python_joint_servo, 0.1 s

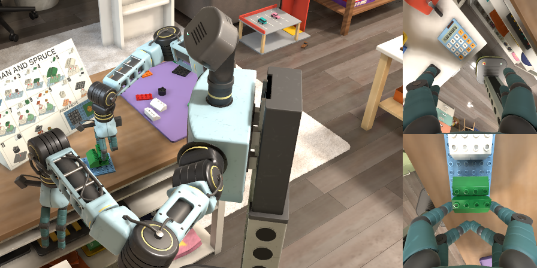R joints 81 52 -95 114 -101 82 -55, 423 -182 67, 1 -1 -100, 47 -88 2, 56, tips 19 -33 130, 19 39 131, -19 5 125, -19 -5 125. L joints 151 77 -130 120 111 -102 131, 369 324 287, 0 0 -100, 0 -100 0, 112, tips 19 66 131, 19 -66 131, -19 -66 131, -19 66 131. Torso joints 643. Base. Camera -25 1112 1231, 8 -77 -63, -99 -13 3
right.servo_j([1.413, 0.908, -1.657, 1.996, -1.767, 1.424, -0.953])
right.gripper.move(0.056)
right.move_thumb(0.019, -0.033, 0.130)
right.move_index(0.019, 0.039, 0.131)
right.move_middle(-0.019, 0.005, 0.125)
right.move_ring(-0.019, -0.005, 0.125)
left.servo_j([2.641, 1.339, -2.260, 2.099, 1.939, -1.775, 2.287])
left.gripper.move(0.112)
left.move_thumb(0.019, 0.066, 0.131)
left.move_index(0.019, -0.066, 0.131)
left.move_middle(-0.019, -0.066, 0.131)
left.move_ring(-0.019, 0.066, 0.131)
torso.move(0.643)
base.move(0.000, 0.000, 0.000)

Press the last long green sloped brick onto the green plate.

right.servo_j([1.400, 0.903, -1.664, 1.987, -1.784, 1.408, -0.953])
right.gripper.move(0.042)
right.move_thumb(0.019, -0.001, 0.119)
right.move_index(0.019, -0.012, 0.110)
right.move_middle(-0.019, -0.018, 0.109)
right.move_ring(-0.019, 0.019, 0.109)
